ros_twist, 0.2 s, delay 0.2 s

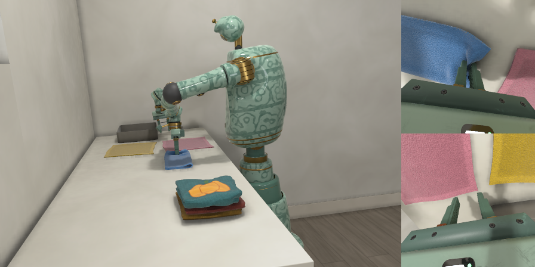R 520 -205 875, -8 -4 -100, 97 23 -8, 40. L 402 102 818, -3 15 -99, 17 -97 -16, 8. Base. Camera 102 1774 1282, 10 -97 -22, -99 -9 -6

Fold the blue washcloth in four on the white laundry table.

right_twist: {linear: {x: 0.000, y: 0.000, z: 0.000}, angular: {x: 0.00, y: 0.00, z: 0.00}}
right_gripper: {position: 0.040}
left_twist: {linear: {x: -0.003, y: 0.021, z: 0.075}, angular: {x: 0.00, y: 0.00, z: 0.02}}
left_gripper: {position: 0.005}
cmd_vel: {linear: {x: 0.000, y: 0.000}, angular: {z: 0.00}}
